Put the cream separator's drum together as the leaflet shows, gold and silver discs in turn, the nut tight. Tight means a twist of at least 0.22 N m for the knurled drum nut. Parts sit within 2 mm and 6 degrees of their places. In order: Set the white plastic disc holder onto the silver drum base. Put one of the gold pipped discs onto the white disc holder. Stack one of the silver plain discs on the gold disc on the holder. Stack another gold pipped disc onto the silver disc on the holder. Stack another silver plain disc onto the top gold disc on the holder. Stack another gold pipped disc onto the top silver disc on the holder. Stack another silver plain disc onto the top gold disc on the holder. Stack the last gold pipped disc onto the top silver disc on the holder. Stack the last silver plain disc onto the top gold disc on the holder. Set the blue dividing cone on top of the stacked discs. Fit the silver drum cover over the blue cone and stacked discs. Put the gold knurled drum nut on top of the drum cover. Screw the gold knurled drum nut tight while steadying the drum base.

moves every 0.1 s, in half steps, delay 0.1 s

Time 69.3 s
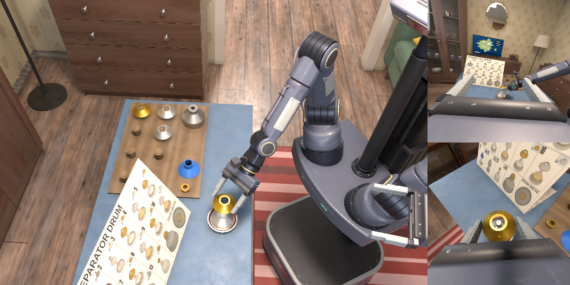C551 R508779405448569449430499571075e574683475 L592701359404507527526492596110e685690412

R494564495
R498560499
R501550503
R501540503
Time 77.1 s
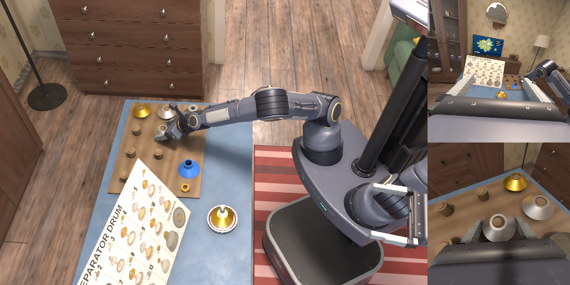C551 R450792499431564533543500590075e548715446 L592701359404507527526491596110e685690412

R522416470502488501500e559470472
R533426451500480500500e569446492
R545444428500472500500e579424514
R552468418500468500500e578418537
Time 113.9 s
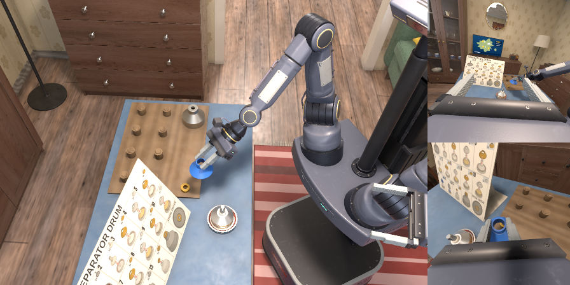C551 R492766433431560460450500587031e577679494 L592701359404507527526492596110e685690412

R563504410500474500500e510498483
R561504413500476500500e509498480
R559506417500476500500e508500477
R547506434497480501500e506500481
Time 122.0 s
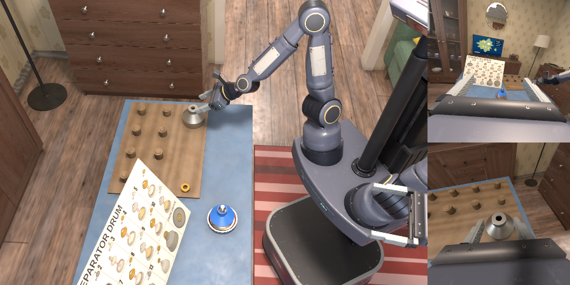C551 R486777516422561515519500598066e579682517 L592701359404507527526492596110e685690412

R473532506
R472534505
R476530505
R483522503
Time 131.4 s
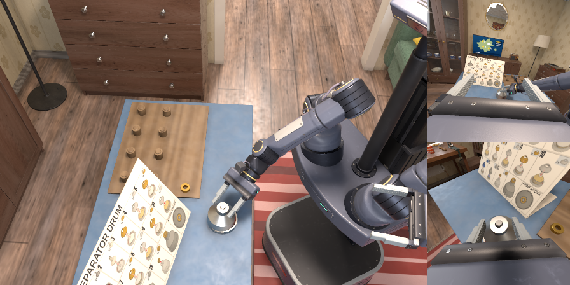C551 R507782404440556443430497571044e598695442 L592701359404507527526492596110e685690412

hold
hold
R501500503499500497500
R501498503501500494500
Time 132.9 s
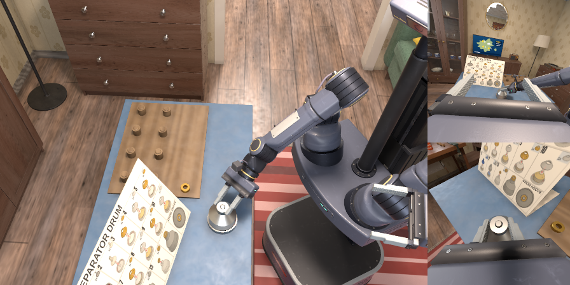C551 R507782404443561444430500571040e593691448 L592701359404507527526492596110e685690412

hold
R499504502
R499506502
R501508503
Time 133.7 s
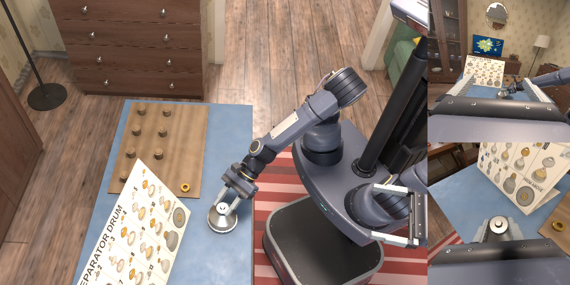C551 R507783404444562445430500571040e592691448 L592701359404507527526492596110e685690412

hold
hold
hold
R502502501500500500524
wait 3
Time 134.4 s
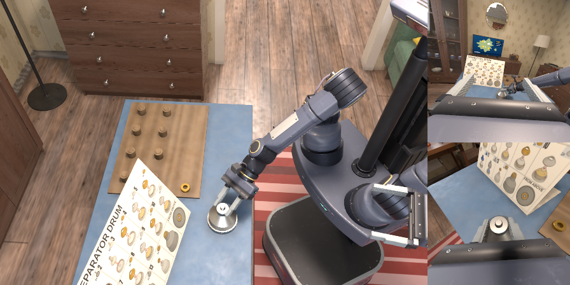C551 R507783404444562445430500571063e592691448 L592701359404507527526492596110e685690412

hold
hold
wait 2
R504494506 L491510500503504493460
R508482512 L480520495507508485460
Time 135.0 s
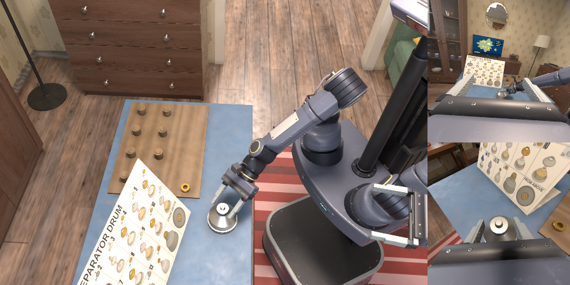C551 R508782404444562445430500571064e593691448 L591702359405510529528489596110e684689412

R512462523 L468530492508514477460
R510450535500504500490 L460538491511516472500
R481454551500512500500 L455542493510518467460
R451468561497518501500 L454544495509516467472
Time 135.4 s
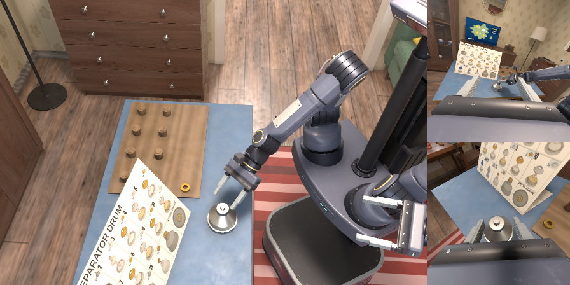C551 R508773411442562447432499574064e593683462 L584708357411524539534477591070e676684400

R429498565497520501500 L453546496507516466500
R425522565498520504500 L452548498505514465500
R426540563498520504500 L452548500501514463500
R430548558498520504500 L453546503499512464500
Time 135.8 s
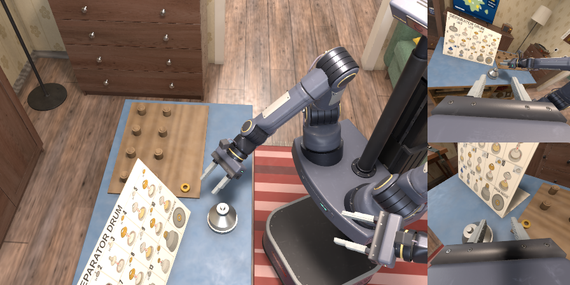C551 R493776423434561455443500582054e586686458 L574718356425543549537465586056e665682388

R435548556499520502500 L452546505497512463500
R441544552499518502500 L450548508495510463500
R455534541499514502500 L451546511492510464500
R466526531499510502500 L450546513490508465500
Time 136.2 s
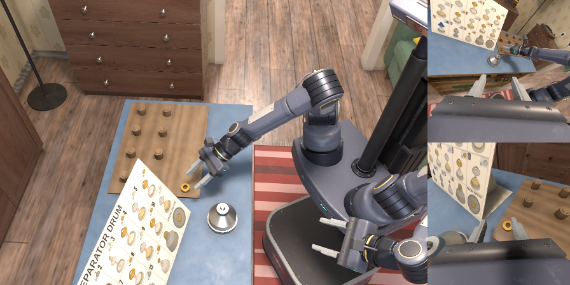C551 R479785434428560464455500589054e576695448 L562729357446565553533458585056e654682378

R480516520499506502500 L450544513487508466500
R490510513 L451542515484506467500
R495506506 L452540520482504468500
R498504504 L451540522479504469500
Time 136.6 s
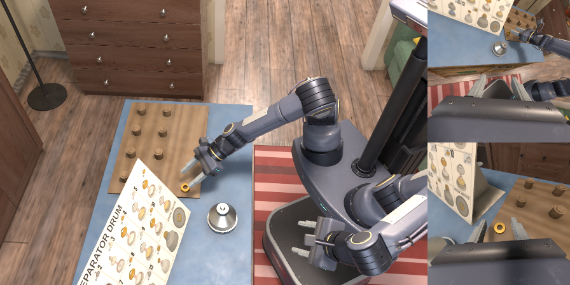C551 R477787436427559465457500590054e573697446 L553736359463580548527459587056e642683370

L450536523476504470500
L451532522473502472500
L450530528470502473500
L452526529469502477500
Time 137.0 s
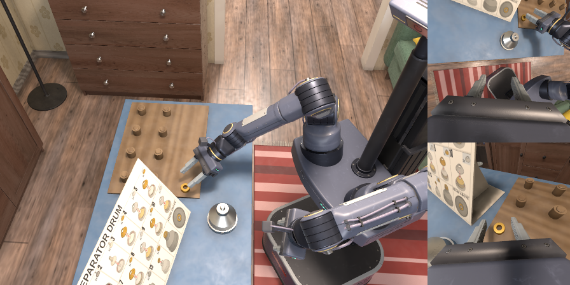C551 R477787436427559465456500590054e573697446 L542743364483593533521471593056e627685368

L450524532468500479500
L450520532466500483500
L454516534467500485500
L463510529472500489500
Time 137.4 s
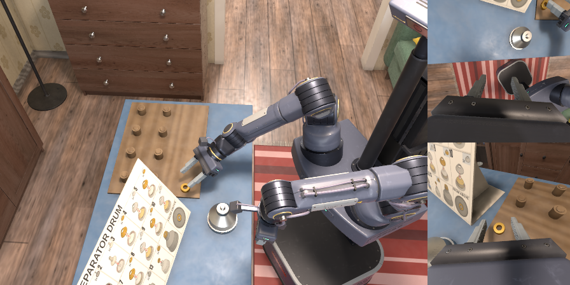C551 R477787436427559465456500590054e573697446 L531747370497599510519491598056e612688373

L476506520481500494500
L485506513488500497500
hold
hold
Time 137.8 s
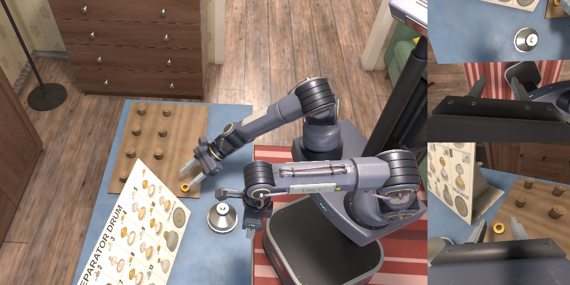C551 R477787436427559465456500590054e573697446 L527748373500600500519500598056e606689376

hold
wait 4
L504502502
hold
hold
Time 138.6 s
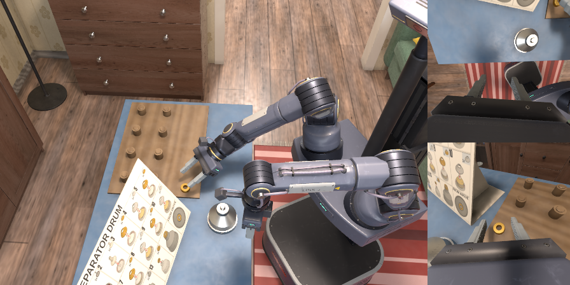C551 R477787436427559465456500590054e573697446 L527748373500600500519500598056e606689376

hold
R500510500
R496520498
R494532495
R494540493e488532468
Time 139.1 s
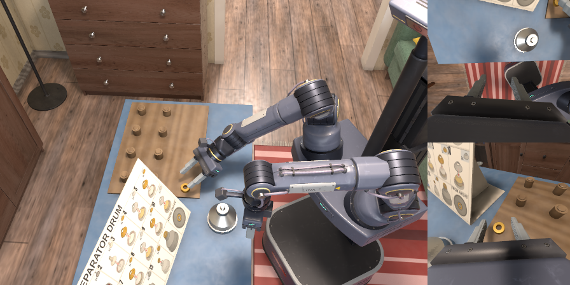C551 R476789436427559465457500590054e571700443 L527748373500600500519500598056e606689376

R495540496
R496532498
R498524499
R500518500
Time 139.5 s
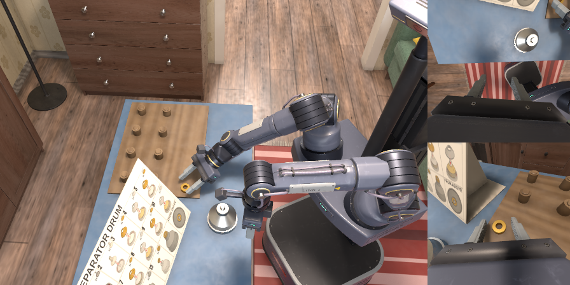C551 R475797435427559465456500590054e568707437 L527748373500600500519500598056e606689376

R502510501
hold
hold
R502500501500500500468
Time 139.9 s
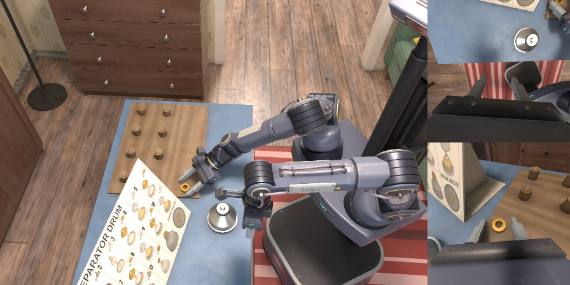C551 R475798435427559465457500590054e568708437 L527748373500600500519500598056e606689376

hold
R502502501
hold
hold
hold
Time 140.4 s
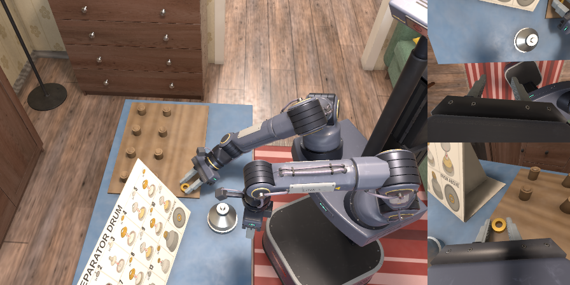C551 R475798435427559465457500590033e568708437 L527748373500600500519500598056e606689376

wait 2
R502492501
R502478501
R504454500
R510434498
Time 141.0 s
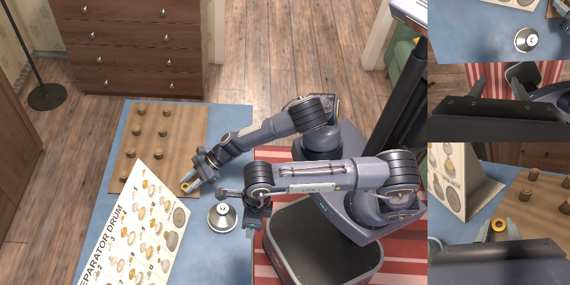C551 R475793434427559465456500590033e570704440 L527748373500600500519500598056e606689376

R524422487500494500500
R539420476500490500500
R558434465500484500500
R575452455500480500500
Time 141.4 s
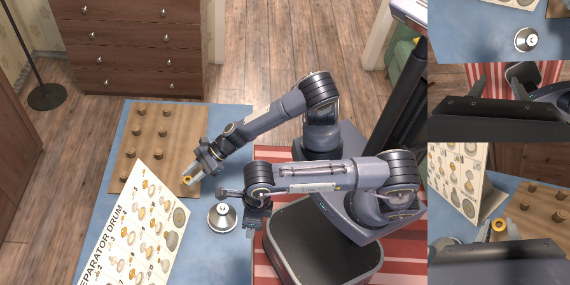C551 R482777430430559460451500587033e580689454 L528748373500600500519500598056e606689376

R585476448498478499500
R588490445498478499500
R583500447500478500500
R579502452500480500500
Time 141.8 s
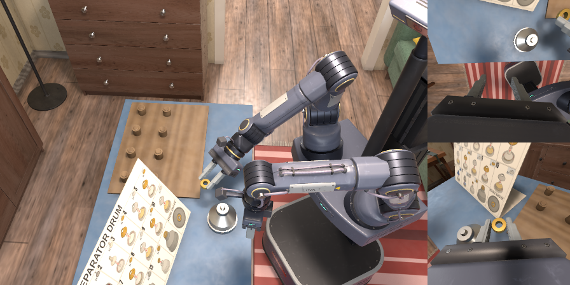C551 R498774420436559451439500579033e591685459 L527748373500600500519500598056e606689376

R563502463500484500500
R545502474500488500500
R527502484500492500500e515496505
R519504491500494500500e511498505
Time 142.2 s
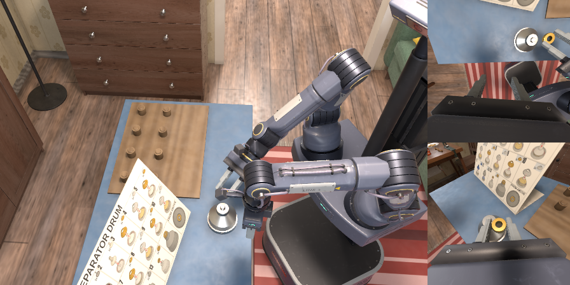C551 R510774413442559444431500572033e597684459 L527748373500600500519500598056e606689376

R511502496e505496509
Re500496511
hold
hold
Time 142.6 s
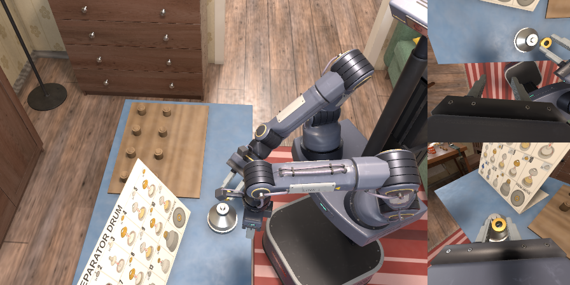C551 R511774412443559444430500571033e598684459 L527748373500600500519500598056e606689376

hold
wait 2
R496502489
R491502476
R486504467
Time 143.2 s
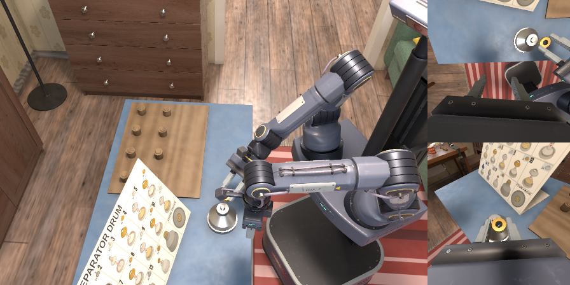C551 R510774410443559444430500571033e597685457 L528748373500600500519500598056e606689376

R487506466
R491508476497500501500
R497512488
R501514498
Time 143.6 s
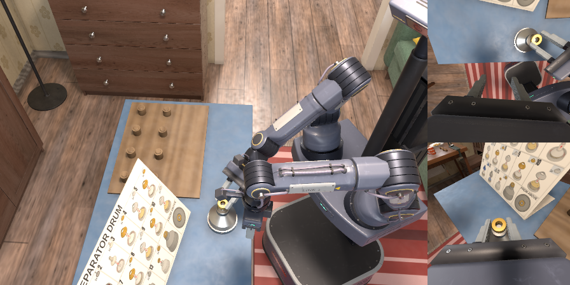C551 R508776404442559443430500571033e596688453 L527748373500600500519500598056e606689376

R502514501500500500540
R501510503500500500540
R502506501500500500540
R501504503500500500540
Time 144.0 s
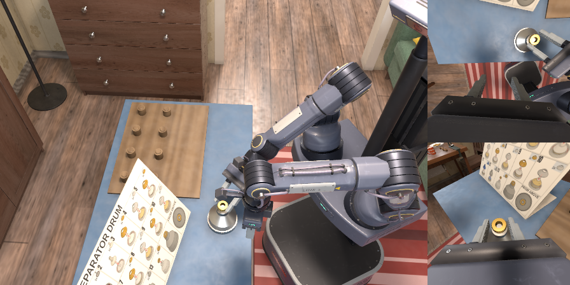C551 R508777404442559443430500571056e596689450 L528748373500600500519500598056e606689376

R502502501500500500540
R501502503500500500540
hold
hold
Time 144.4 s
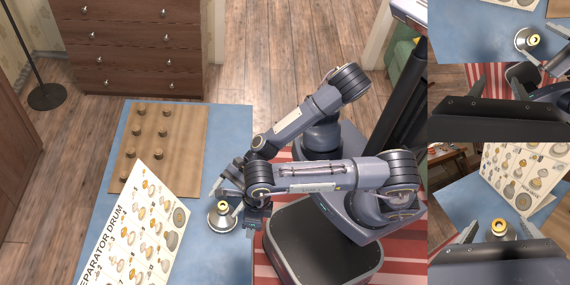C551 R508777404442559443430500571107e596689451 L527748373500600500519500598056e606689376

hold
hold
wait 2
R504510502497492503500 L497506512498506499500
R504516502493482506500 L490514522498512499500
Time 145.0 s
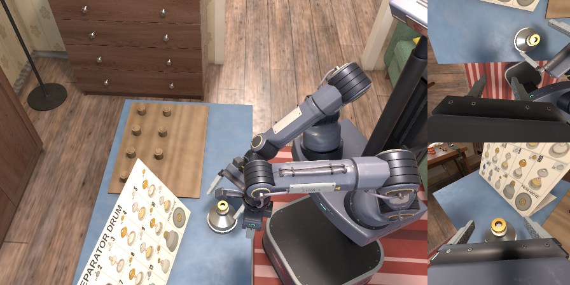C551 R508778404443558442428500570110e595689450 L527748374500600500520500598056e606689376

R503524503490474508500 L480524539500520500500
R503528503487468509500 L472532553500528500500
R505532504485466509500 L468536562500534500500
R505534504485466509500 L467538564500536500500
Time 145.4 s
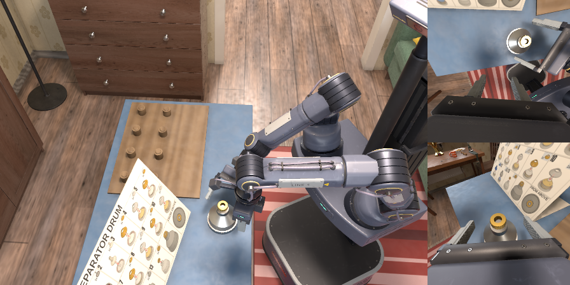C551 R508783404454549426415501553110e585695444 L521754383500600500538500592056e599691379

R505548502488472508500 L466542566500536500500
R503562497490480507500 L462546569499534502500
R501560494494490504500e455550469 L464550565499526502500
R499550493e475540473 L467554564502520501500
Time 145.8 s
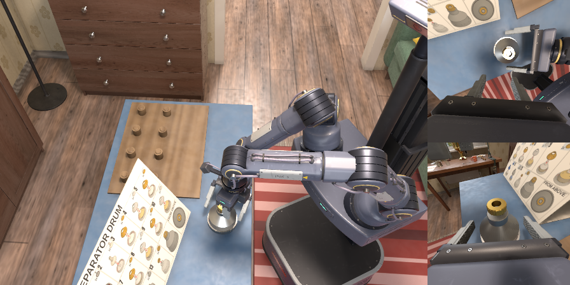C551 R508794404464542417408500540110e570705438 L513763397500600499559500581056e590696384

R500536496e488526483 L475548550
R499526497500500500481 L483536534499504502500
R501516498 L490524522499502502500
L496516514
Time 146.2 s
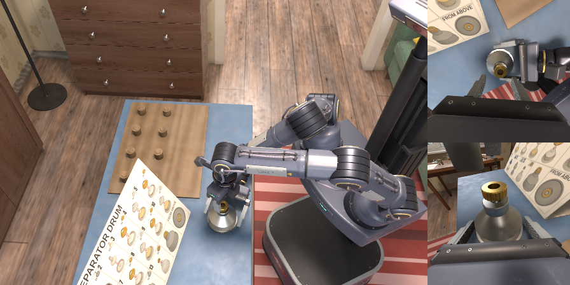C551 R508800403464542417408500540110e568710435 L509771405500600499563500578056e584700388

hold
R502502501
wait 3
L502502501
hold
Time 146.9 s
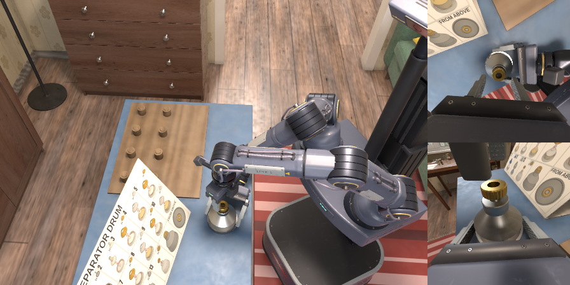C551 R508800403464542417408500540101e568710435 L509772406500600500563500578056e584700388

R503502499
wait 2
L502510501
L502518501
L502526501
L502526501
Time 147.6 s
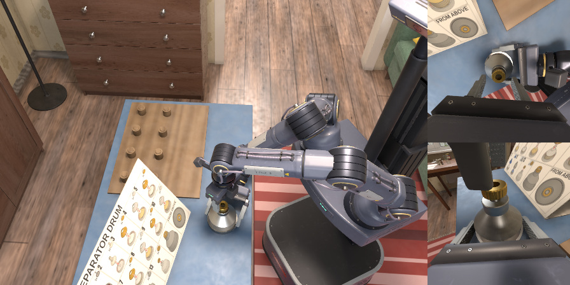C551 R508800403464542417408500540101e568710435 L509776406500600500563500578056e583701388

L502524501
L502520501
hold
hold
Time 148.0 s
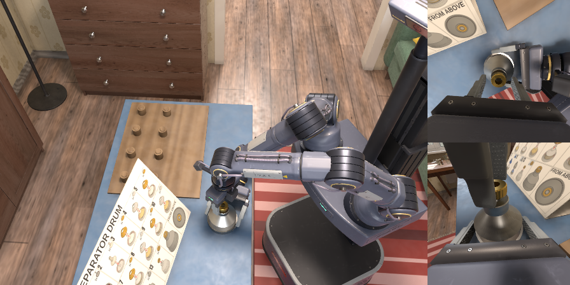C551 R508800403464542417408500540101e568710435 L509779406500600500563500578056e582702388

hold
L502502501500500500466
hold
hold
hold
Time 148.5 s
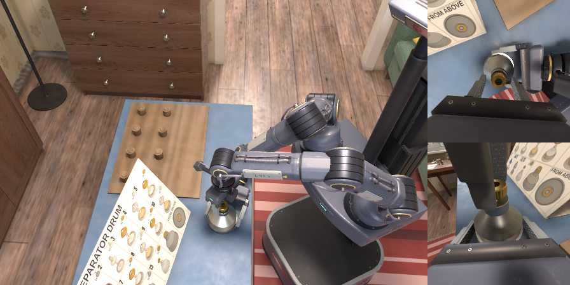C551 R508800403464542417408500540101e568710435 L508779406500600500563500578039e582702388

hold
hold
hold
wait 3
L502502501500546500500e497506483
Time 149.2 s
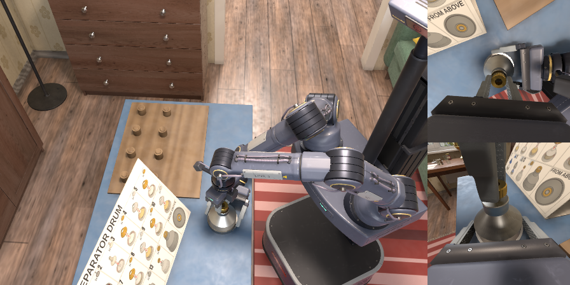C551 R508800403464542417408500540101e568710435 L508779406500600500565500576033e582702388

L502502501500592500500
L502502501500614500500
L502502501500614500500
L500502500500614500500
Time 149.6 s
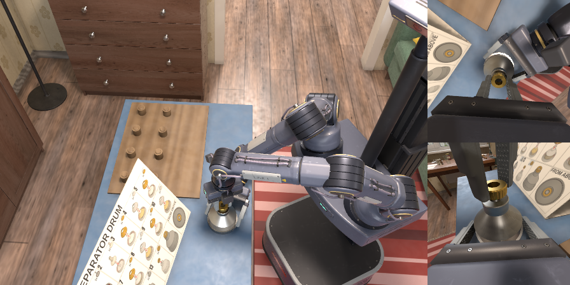C551 R508800403464542417408500540101e568710435 L509779406500600500600500506033e582704383

L500502500500616500500e494516473
L500502500500616500500
L500502500500616500500
L500502500500616500500
